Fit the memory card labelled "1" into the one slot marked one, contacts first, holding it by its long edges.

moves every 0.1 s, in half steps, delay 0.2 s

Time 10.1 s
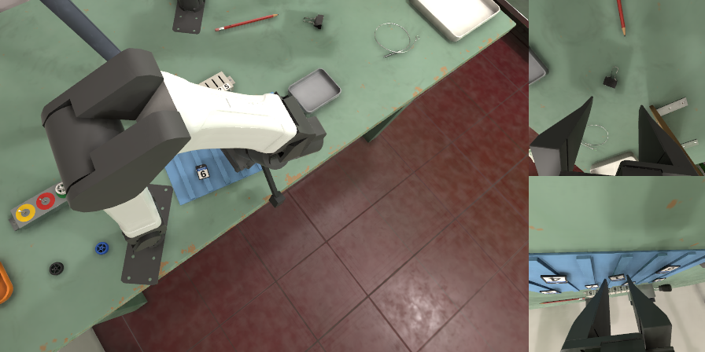C572 R493653318452570552427501432032 L546631416501600499505501600075

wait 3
R500502500500502500497
R500502500500502500496
R500500502
R500498502500500500497
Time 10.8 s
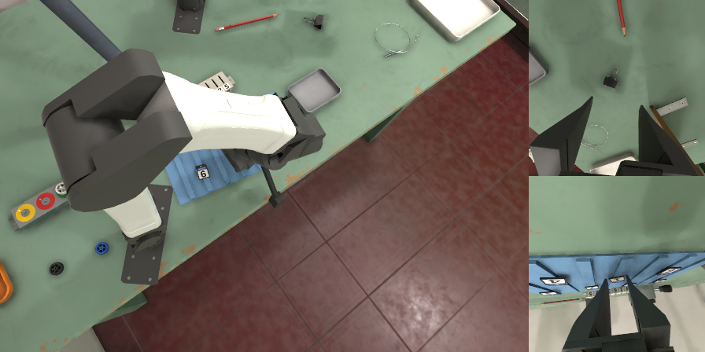C572 R493653318452570552427501432028 L546631416501600499505501600075

hold
R500500500500500500497
hold
hold
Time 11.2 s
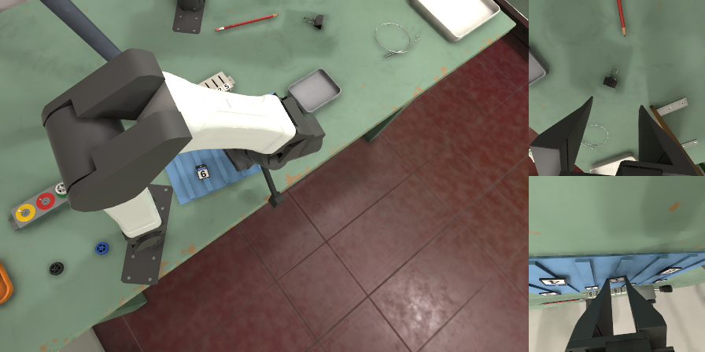C572 R493653318452570552427501432023 L546631416501600499505501600075

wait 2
R500480502500502502495
R500462502497502504500
R493452509484506510500
R483454516469512518500
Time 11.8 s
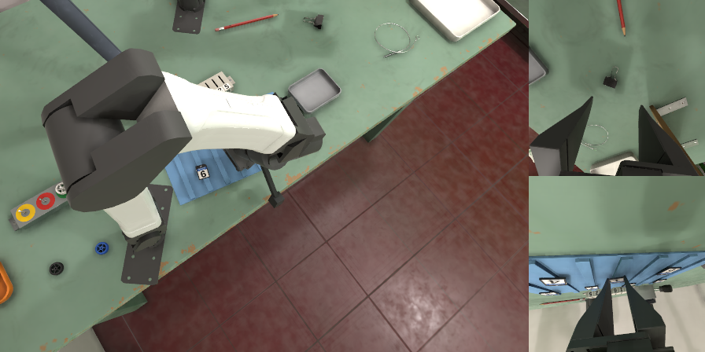C572 R493650318452570552426500432023 L546631416501600499505501600075

R474464522452520523500
R468476525439526527500
R461484529434532524500
R459488532430536520500
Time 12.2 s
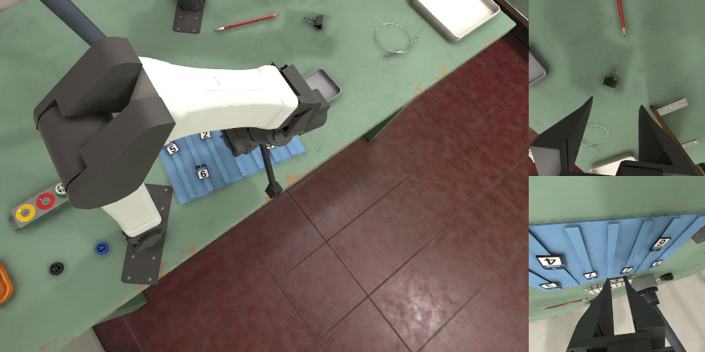C572 R490644321448575541422478441023 L546631416501600499505501600075

R459488530431540514500
R461488531432542510500
R463488531433546504500
R463488533434548498500
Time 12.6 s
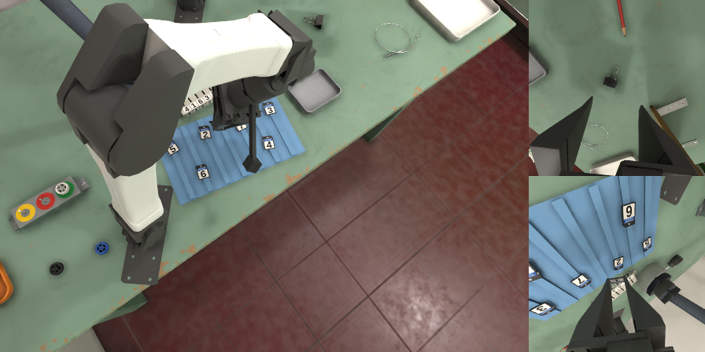C572 R481641328446582518416448482023 L546631416501600499505501600075

R462490537434550492500
R460492538439552489500
R462494539442554485500
R462494537444556481500
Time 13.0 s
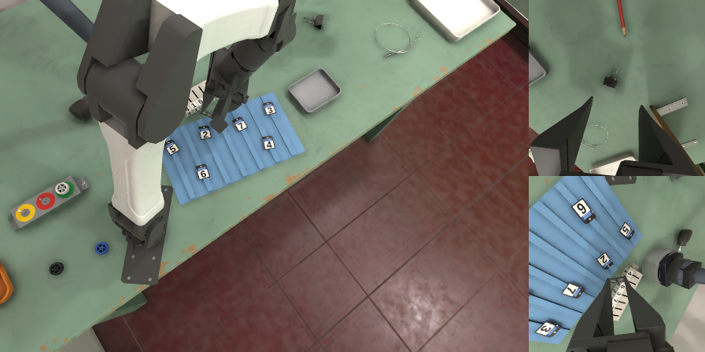C572 R475640334450587502416451524023 L546631416501600499505501600075

R464494537451554478500
R466496535459548478500
R473500530466540481500
R478506523472532486500
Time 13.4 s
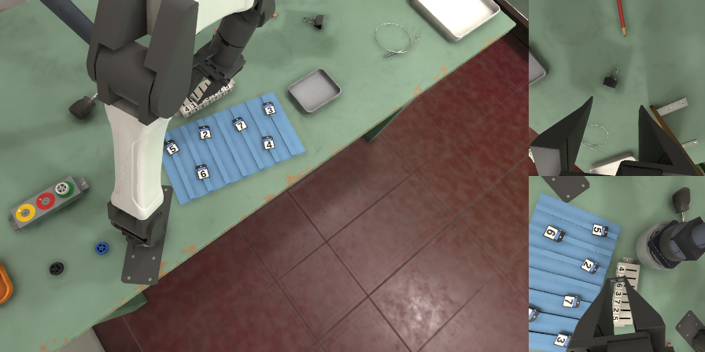C572 R468638342460591487430479568023 L546631416501600499505501600075

R486512514479522491500
R493516507484512496500
R496512501
hold
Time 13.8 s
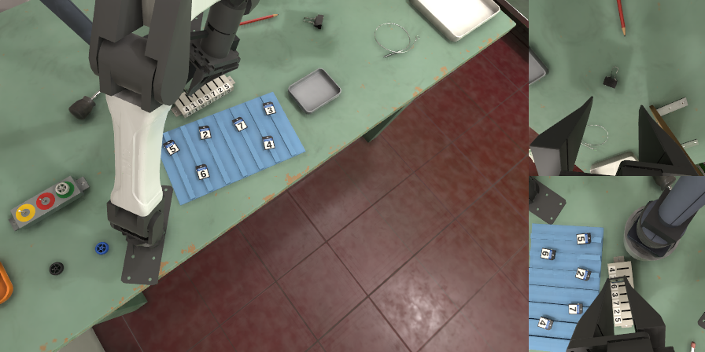C572 R465640346464591481440493580023 L546631416501600499505501600075

R500502500498502498500
R500502500
hold
hold
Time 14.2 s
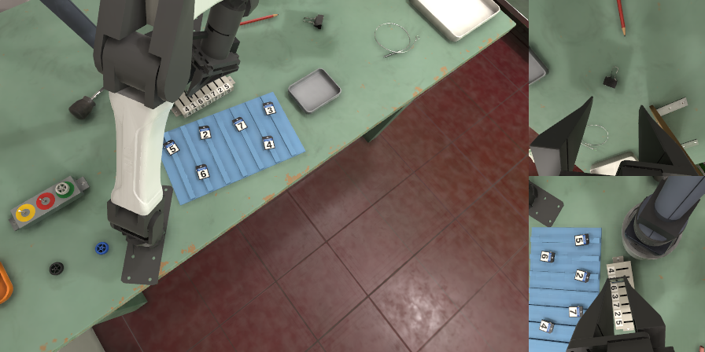C572 R465641346464591479441495580023 L546631416501600499505501600075

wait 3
R497508504498502502500
R493514505495502505500
R491518509495502505500
R491518509495502505500
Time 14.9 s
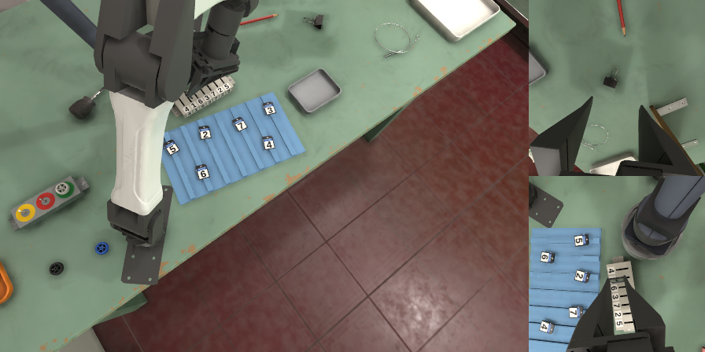C572 R464642346463590478441495581023 L546631416501600499505501600075

R495516507
R497514506
hold
hold
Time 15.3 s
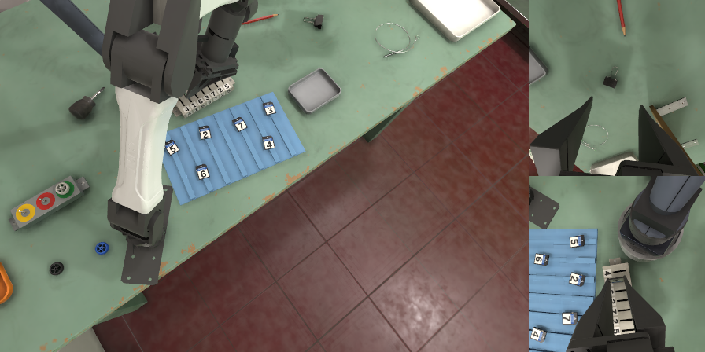C572 R463645347461589476442496581023 L546631416501600499505501600075

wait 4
R497504504
R497506504
R497506504
R495506503
